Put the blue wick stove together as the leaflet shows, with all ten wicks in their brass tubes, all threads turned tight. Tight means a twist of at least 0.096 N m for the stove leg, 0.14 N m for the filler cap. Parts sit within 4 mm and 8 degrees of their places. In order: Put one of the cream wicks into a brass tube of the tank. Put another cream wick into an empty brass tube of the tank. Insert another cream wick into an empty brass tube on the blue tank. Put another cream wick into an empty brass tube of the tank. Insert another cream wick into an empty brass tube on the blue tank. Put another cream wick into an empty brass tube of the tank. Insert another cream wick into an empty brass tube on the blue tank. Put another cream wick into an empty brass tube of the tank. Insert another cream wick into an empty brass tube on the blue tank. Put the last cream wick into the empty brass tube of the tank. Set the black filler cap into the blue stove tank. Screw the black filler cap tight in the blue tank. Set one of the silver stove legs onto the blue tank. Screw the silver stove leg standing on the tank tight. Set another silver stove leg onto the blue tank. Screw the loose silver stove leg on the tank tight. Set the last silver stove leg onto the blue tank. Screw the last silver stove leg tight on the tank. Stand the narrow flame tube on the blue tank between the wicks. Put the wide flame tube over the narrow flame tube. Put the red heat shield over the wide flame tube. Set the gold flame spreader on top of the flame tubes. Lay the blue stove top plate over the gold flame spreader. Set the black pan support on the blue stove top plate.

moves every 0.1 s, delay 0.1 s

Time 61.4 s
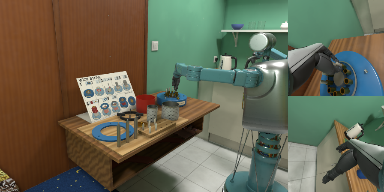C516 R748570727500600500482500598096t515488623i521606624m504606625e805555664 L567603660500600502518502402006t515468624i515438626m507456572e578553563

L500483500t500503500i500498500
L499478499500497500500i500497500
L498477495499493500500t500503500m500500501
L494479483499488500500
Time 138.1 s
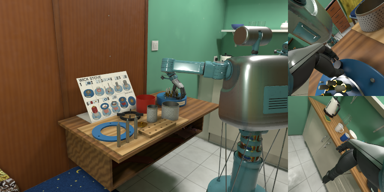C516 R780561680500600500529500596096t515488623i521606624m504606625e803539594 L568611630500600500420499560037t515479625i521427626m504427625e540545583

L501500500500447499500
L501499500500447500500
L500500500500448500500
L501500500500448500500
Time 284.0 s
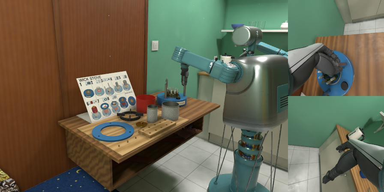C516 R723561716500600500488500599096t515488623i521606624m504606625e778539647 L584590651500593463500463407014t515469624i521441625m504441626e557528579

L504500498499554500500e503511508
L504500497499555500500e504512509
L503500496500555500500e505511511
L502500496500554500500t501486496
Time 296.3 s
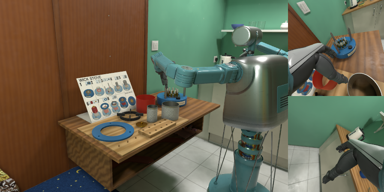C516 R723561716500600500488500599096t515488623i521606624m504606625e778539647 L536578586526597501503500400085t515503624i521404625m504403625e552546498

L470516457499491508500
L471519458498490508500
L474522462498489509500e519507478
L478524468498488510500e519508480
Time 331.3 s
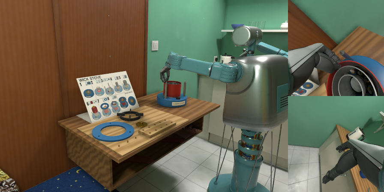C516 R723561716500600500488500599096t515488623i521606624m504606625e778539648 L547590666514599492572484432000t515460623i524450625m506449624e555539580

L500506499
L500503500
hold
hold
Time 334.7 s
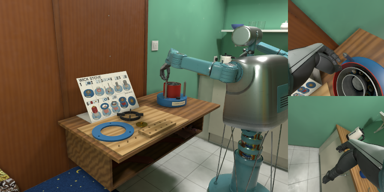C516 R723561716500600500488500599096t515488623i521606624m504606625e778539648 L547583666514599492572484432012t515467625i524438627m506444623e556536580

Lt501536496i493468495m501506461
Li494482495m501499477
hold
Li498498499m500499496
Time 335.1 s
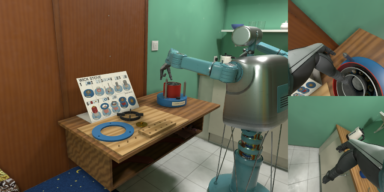C516 R723561716500600500488500599096t515488623i521606624m504606625e778539648 L547583666514599492572484432067t515508624i517396624m506458578e556536580

Li499498499m500499498
hold
hold
hold
hold
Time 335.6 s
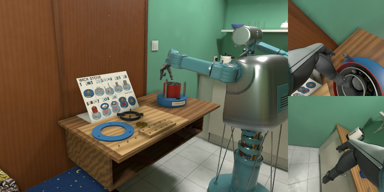C516 R723561716500600500488500599096t515488623i521606624m504606625e778539648 L547583666514599492572484432070t515512623i515397625m506457575e556536580

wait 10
L498495496501497501500t500489502i500506501
L496491490501494502500t500485501i500512501
L491488476502491502500t500485497i500511500e488489478
L487489463502490503500t500488492i500506498e482490465
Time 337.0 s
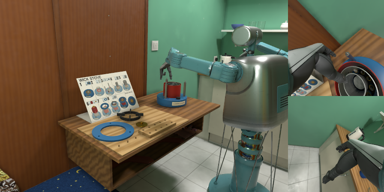C516 R723561716500600500488500599096t515488623i521606624m504606625e778539648 L546581663512599494576486436053t516500624i515407627m506457575e555535578

L483491453502490503500t500488485i500507490e480492457
L481495449501491502500t500490486i500511483
L480496447501492502500t501489490i501510484
L481499447500493502500t501490495i501509491
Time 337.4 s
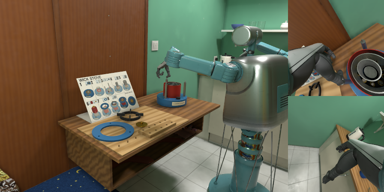C516 R723561716500600500488500599096t515488623i521606624m504606625e778539647 L538578643509600498585492447031t516485609i516421613m506457575e547532560

L481501447500494502500t500496498i500501497
L480502448500494502500t500494498i501507497m500500498
L480503448500494502500t500502500i500502500m500499500e498505452
L481504448500494502500t500499501i500504501
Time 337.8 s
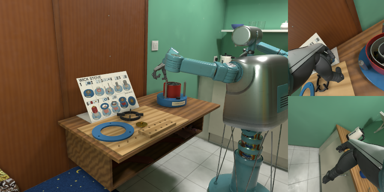C516 R723561716500600500488500599096t515488623i521606624m504606625e778539647 L529578621505600500589495456020t516477606i517428606m506457574e542535539

L481505447500494501500m500500501
L480507448500494501500t500498500i500503500
L480508449500494502500t501488496i502512495m500500497
L481509448500494502500t501499500i500501500m500500499
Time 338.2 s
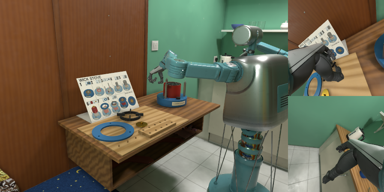C516 R723561716500600500488500599096t515488623i521606624m504606625e778539647 L521580598503600502593498464018t516476606i517431607m506456574e544539518

L481511448499494502500m500500501
L481512449499494502500m500500502
L481514450500494502500e522516462
L481516450500494502500i500499500e524517465
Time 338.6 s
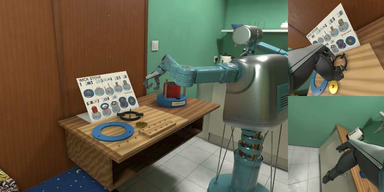C516 R723561716500600500488500599096t515488623i521606624m504606625e778539647 L513585576500600501596501472017t517475607i517431608m506456574e551545499

L482519451500493502500e525516468
Re500496499 L482521452500493503500e526513472
L483525453500493503500e525511475
L484529456500492503500e522509480
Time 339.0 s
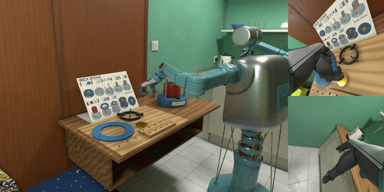C516 R723561716500600500488500599096t515488623i521606624m504606625e778539647 L505593556496600502598504482017t517475607i517430608m506456574e561552485

L486535462500492503500
L488537469500491503500
L493535480500492502500
L497531489499494502500
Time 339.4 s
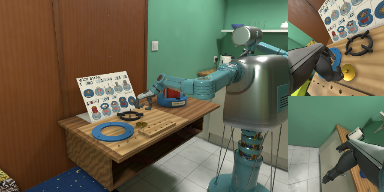C516 R723561716500600500488500599096t515488623i521606624m504606625e778539647 L499608540492600501599508494017t517475607i517430608m506456574e569555478

L499524496499496502500
L499516498
hold
L500502500
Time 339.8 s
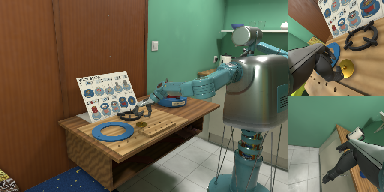C516 R723561716500600500488500599096t515488623i521606624m504606625e778539647 L498617538490600500599510499017t517475607i517430608m506456574e568554479

Le502503499
hold
hold
hold
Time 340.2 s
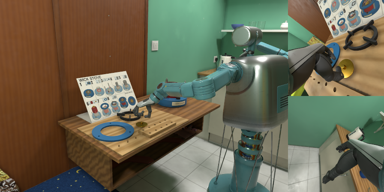C516 R723561716500600500488500599096t515488623i521606624m504606625e778539647 L498617538490599500599510498017t517475607i517430608m506456574e569555479

hold
L499507500
L498514500
L498519501
L499520500t500497500i500503500
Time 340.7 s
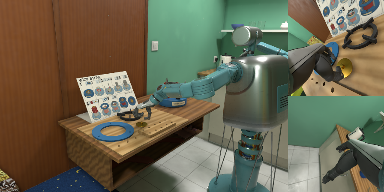C516 R723561716500600500488500599096t515488623i521606624m504606625e778539647 L498621538490600500599510498017t517475607i517430608m506456574e568555479

L500517500t500495500i500505500
L501512500
L501506500i500505500
L500502500i500505500
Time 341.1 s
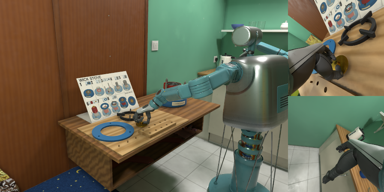C516 R723561716500600500488500599096t515488623i521606624m504606625e778539647 L498628538490600500599510498011t517471607i517435608m506456574e566555481

Lt500498500i500505500
Lt501498500i501505500
Lt501497500i501505500
Lt500497500i501505500
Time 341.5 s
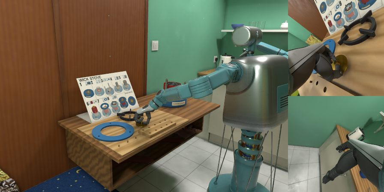C516 R723561716500600500488500599096t515488623i521606624m504606625e778539647 L498628538490599500599510498006t518469607i518440608m506456574e565555482

Lt500500499i500501499
Lt500498497i500503497m500500498
Lt501495496i501505496m500500497
Lm500500497
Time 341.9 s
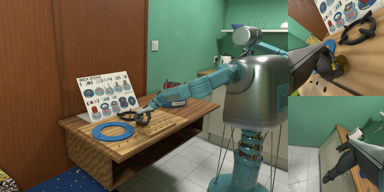C516 R723561716500600500488500599096t515488623i521606624m504606625e778539647 L498628538490600500599510498005t518468606i518442607m506456573e565555482

Lt500495498i501506498m500500497
Lm500500497
L500498500m500500497
L500491500
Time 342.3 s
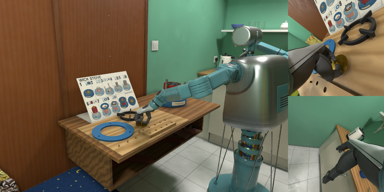C516 R723561716500600500488500599096t515488623i521606624m504606625e778539647 L498628539490599500599510498004t518467606i518442608m506456569e565555482

L501482502501502500500m500500497
L505473510500506500500e508502493
L510466519500509500500i501506497m500500497e505501495
L515464529500510499500e498498501
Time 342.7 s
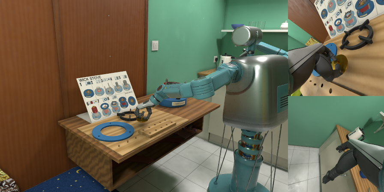C516 R723561716500600500488500599096t515488623i521606624m504606625e778539647 L499619542490599501599510493004t518467607i518442608m506456566e567555480

L520466536500509499500m500500497e492497507
L521468541500508500500e486495512
L522470543500508500500e482494517
L523472544500507499500e479492521
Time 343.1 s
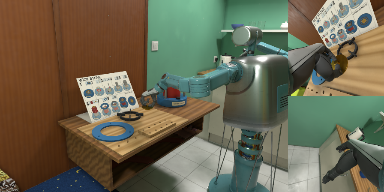C516 R723561716500600500488500599096t515488623i521606624m504606625e778539647 L508605557490600502597510480004t518467607i518442608m506456563e565553482

L523474545500506499500e477490525
L523475545500506500500e476489530
L524476545500506500500e476487533
L524477546500506500500e477484537
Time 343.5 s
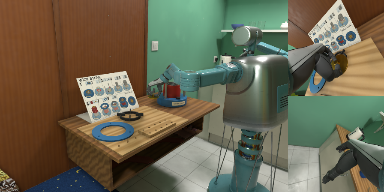C516 R723561716500600500488500599096t515488623i521606624m504606625e778539647 L518593576491600503595509471004t518467607i518442608m506456563e555550492

L524478547500506500500
L524479547500506499500
L524481547500506499500
L524482547500506500500e488480547
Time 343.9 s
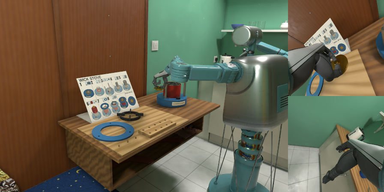C516 R723561716500600500488500599096t515488623i521606624m504606625e778538647 L528584596492600503592509463004t518467607i518442608m506456563e546542509

L525482547500506500500e491479547
L525483548501506500500e496481548
L525486548500507500500e499484547
L525487549500507500500e503484549
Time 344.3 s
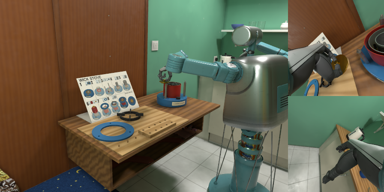C516 R723561716500600500488500599096t515488623i521606624m504606625e778539647 L539577617492600504589509455004t518467607i518442608m506456563e543534530

L526488549501507500500e506487548
L526492549501508499500e509490546
L525497549500509499500e511493545
L524504547500510500500e512498541
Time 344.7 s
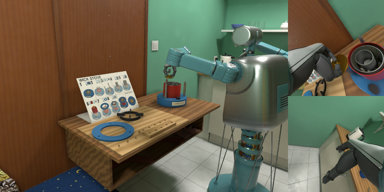C516 R723561716500600500488500599096t515488623i521606624m504606625e778539647 L550573637493600505583508445004t518467607i518442608m506456563e545528551

L522512541501511500500e511505536
L515520528501510500500e506511523
L507526515501508500500e501511509
L502523505501505500500e499510503
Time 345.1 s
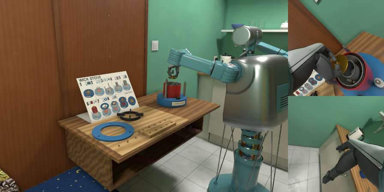C516 R723561716500600500488500599096t515488623i521606624m504606625e778539647 L558579653494600505574508434004t518467607i518442608m506456563e549530565

L501515501
L500507500
hold
L499500499
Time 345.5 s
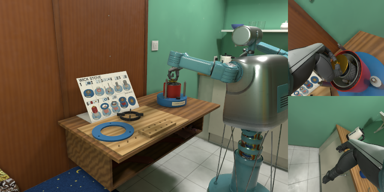C516 R723561716500600500488500599096t515488623i521606624m504606625e778538647 L558585654494600506572508431004t518467607i518442608m506456563e549533566

hold
L500500500
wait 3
L500502500499500500500
L500504499
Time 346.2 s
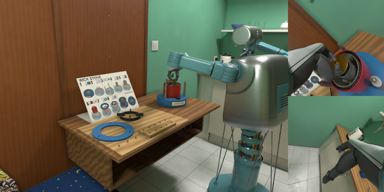C516 R723561716500600500488500599096t515488623i521606624m504606625e778538647 L558585653494600506572508431004t518467607i518442608m506456563e549533566

L500505499500500499500
L500504499500500499500
L500504499500500499500
L501504500
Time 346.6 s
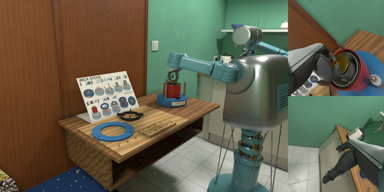C516 R723561716500600500488500599096t515488623i521606624m504606625e778538647 L558587653495600505572507431004t518467607i518442608m506456563e549534566

hold
L500501500
L500503500
L500505500
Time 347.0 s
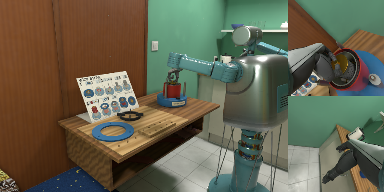C516 R723561716500600500488500599096t515488623i521606624m504606625e778538647 L558588653496600505572507431004t518467607i518442608m506456563e549534566

L500506500
L500505500
L500503500
hold
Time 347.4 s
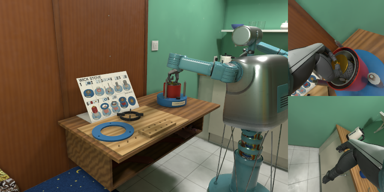C516 R723561716500600500488500599096t515488623i521606624m504606625e778538647 L558590653496600505572507431004t518467607i518442608m506456563e548536566

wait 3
Lt500498499i501503498m500499500
L500499500t500501500i500501500m500501500
Li500499500m500501500
Lt500502500i500498500m500501500
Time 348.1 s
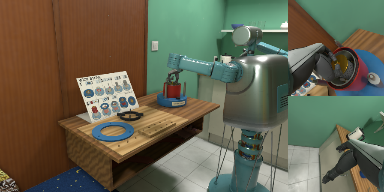C516 R723561716500600500488500599096t515488623i521606624m504606625e778538647 L558590653496600505572507431005t518468607i518441608m506456563e548536566

Lt500502500i500497500m500499500
Lt500503500
Lt500504500i499495500m500500504
Lt499501499m500501507
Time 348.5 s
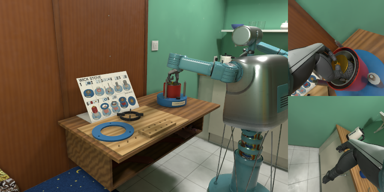C516 R723561716500600500488500599096t515488623i521606624m504606625e778538647 L558590653496600505572507431009t518471607i518438608m506456563e548536566

Lm500501507
Lt500499500m500500506
Lm500499505
Li500500499
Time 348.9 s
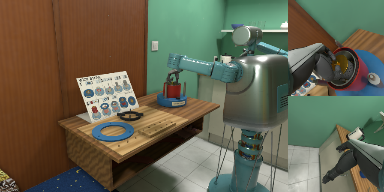C516 R723561716500600500488500599096t515488623i521606624m504606625e778538647 L558590653496600505572507431011t517472606i517434608m506457572e548536566

hold
hold
L500492500
L500482500
L500473500
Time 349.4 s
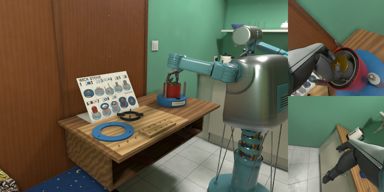C516 R723561716500600500488500599096t515488623i521606624m504606625e778538647 L558589653496600505572507431012t518472607i517434607m506456574e548535566

L500472499499499500500t500503500i500497500
L497481495499495499500t499509500i499492500
L493492489499491499500t498513502i498487501e500491495
L485499475500487499500t498511502i498490502
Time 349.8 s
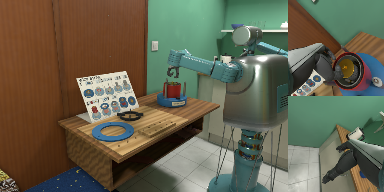C516 R723561716500600500488500599096t515488623i521606624m504606625e778538647 L558579652496600505574506434017t517475607i517431608m506456574e549531566

L478501462500486500500
L473501454499487500500
L471501452499488499500
L472502452499489499500e491504456
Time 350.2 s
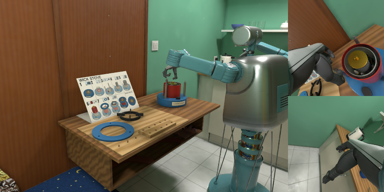C516 R723561716500600500488500599096t515488623i521606624m504606625e778539647 L549579638496600504586505449032t516486609i515421609m506456574e545531555

L472502452499491500500e494503455
L472503452499492500500
L472503453499492499500
L472505453499492499500
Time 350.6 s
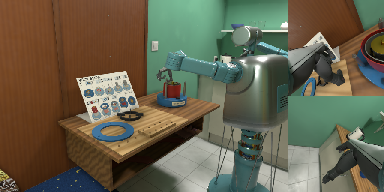C516 R723561716500600500488500599096t515488623i521606624m504606625e778539647 L537580617496600503592504461032t516486609i515421609m506456574e543533535

L471505453499492500500
L472505452499492500500
L472505452499492500500
L472506453500492500500
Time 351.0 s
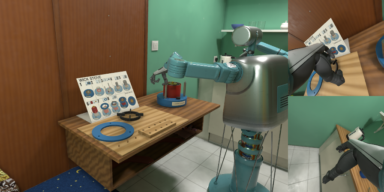C516 R723561716500600500488500599096t515488623i521606624m504606625e778539647 L525582597497600502596503472032t516486609i515421609m506456574e545539516

L472507453500492500500
L472508453499493500500
L472509453499493499500
L472510453500492499500
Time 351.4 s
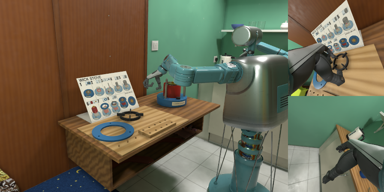C516 R723561716500600500488500599096t515488623i521606624m504606625e778539647 L513584577497600501599503483032t516486609i515421609m506456574e551546500

L472511454500492500500e518512476
L472513454500492500500e517512479
L473514454500491500500e516512483
L474516455499491500500
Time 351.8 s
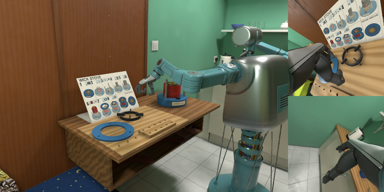C516 R723561716500600500488500599096t515488623i521606624m504606625e778539647 L501589557498600501600502495032t516486609i515421610m506456574e558551489

L474519456499491500500
L474524457500490500500
L475527459500489500500
L479531464500489500500
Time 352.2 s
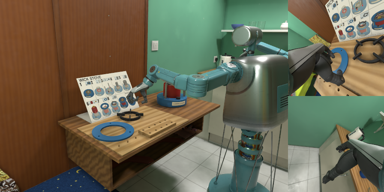C516 R723561716500600500488500599096t515488623i521606624m504606625e778539647 L490598538499600500600501509032t516486609i515421610m506456574e563553484

L483535470500489500500e500502501
L488534480500489500500e496503505
L493530489500491500500
L497522496500495500500
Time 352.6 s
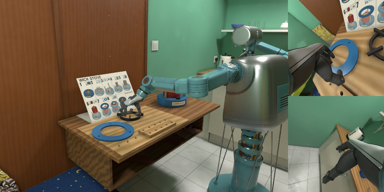C516 R723561716500600500488500599096t515488623i521606624m504606625e778539647 L482612525500600500597500525032t516486609i515421610m506456574e563554484

L500515498
L500507500
hold
hold
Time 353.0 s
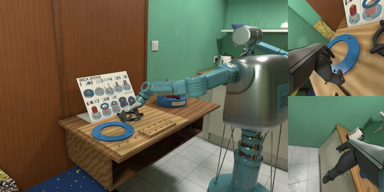C516 R723561716500600500488500599096t515488623i521606624m504606625e778539647 L482619524500600500596500529032t516486609i515421610m506456574e561554485

hold
hold
L500509500
L499518501499500500500
L499524501
